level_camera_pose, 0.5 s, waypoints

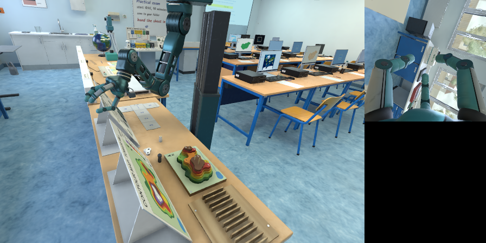R -324 294 636, -59 39 -71, -47 -88 -9, 52, tips 0 -35 152, 30 17 152, -29 17 152. Base. Camera 1407, 3 49 87, 100 -7 0
R419574409441539429453412491052t500500500i500500500m500500500 B500500500

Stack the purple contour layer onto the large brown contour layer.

R381572430452543424496412453053
